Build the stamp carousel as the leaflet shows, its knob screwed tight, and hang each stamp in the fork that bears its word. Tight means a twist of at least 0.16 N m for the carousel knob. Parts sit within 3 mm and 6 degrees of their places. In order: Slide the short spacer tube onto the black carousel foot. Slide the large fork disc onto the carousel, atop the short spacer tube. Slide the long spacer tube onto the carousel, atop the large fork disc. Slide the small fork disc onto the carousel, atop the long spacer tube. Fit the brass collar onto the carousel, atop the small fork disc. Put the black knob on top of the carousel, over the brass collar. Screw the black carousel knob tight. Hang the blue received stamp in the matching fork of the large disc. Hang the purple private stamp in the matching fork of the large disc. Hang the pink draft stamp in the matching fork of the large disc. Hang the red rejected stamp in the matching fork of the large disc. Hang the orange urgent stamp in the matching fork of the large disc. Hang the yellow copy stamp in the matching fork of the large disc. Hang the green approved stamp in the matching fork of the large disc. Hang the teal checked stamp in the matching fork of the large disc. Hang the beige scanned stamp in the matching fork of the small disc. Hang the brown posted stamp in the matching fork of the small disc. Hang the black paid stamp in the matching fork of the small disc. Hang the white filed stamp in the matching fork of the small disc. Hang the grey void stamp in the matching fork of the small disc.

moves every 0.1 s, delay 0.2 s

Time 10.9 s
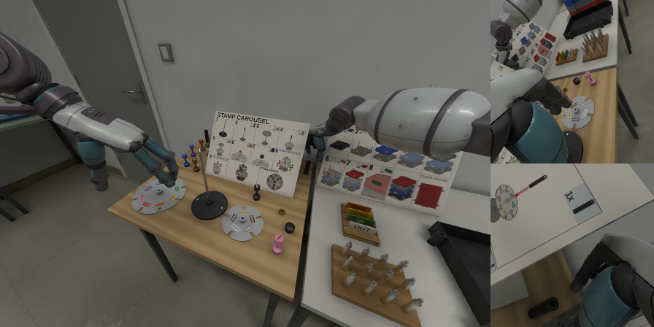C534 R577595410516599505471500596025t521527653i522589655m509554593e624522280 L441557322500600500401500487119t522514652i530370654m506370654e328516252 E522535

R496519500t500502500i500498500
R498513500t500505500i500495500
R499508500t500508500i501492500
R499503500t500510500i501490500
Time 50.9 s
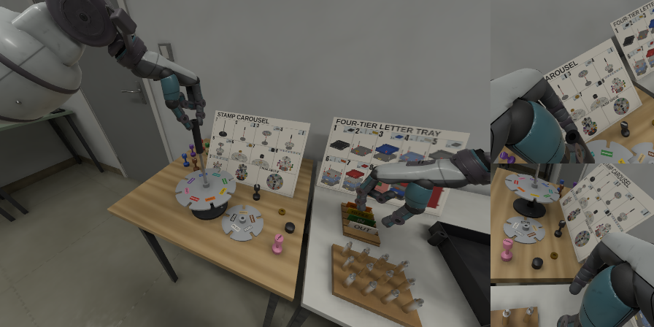C534 R581579319488599491439500579020t521530653i522586655m509555592e662544208 L467537362519598491445503417005t522460653i524424655m509444579e348540304 E522535

L500522500
L500530500
L500535500
L499537500
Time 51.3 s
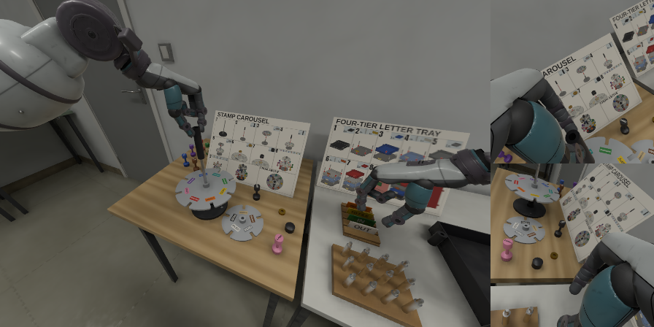C534 R581579319488599491439500579020t521530653i522586655m509555592e662544208 L467544362519598491445502417005t522460653i524424655m509444579e347540302 E522535

L499538500
L500535500
L500528500t500482494i503518494
L500520500
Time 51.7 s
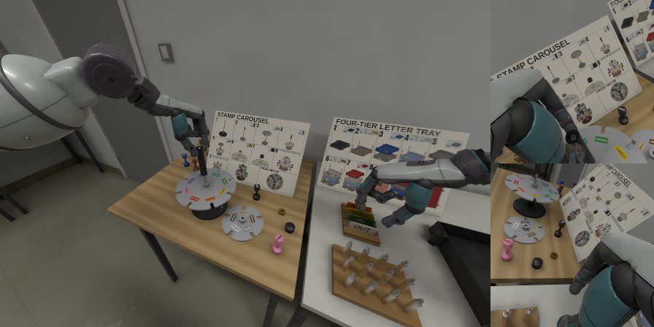C534 R581579319488599491439500579020t521530653i522586655m509555592e662544208 L467560362519598490445502417005t522460653i524424655m509444579e343540296 E522535

L500512500
L500505500t500486496i502513496
Lt500495499i501505499
Lt500501500i500499500
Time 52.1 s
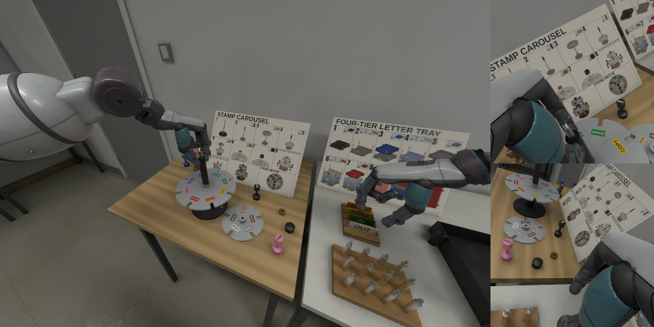C534 R581579319488599491439500579020t521530653i522586655m509555592e662544208 L467568362519598491445503417005t522460653i524424655m509444579e341539293 E522535

hold
hold
L500500500t500501500i500499500
Lt500503500i499497500
Lt500504500i499496500
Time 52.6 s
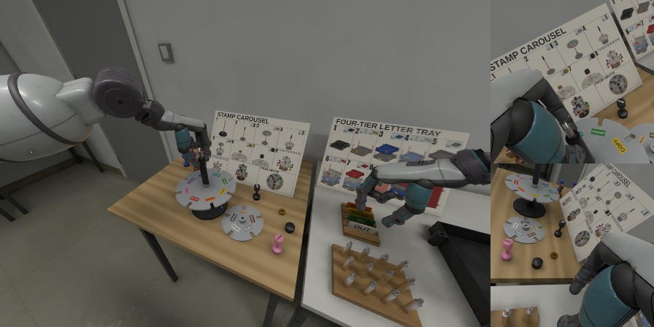C534 R581579319488599491439500579020t521530653i522586655m509555592e662544208 L467568362519598491445503417009t522462653i524422655m509444579e341539293 E522535

Lm500501502
Lm500499505
Lm500500506
Lm500504507
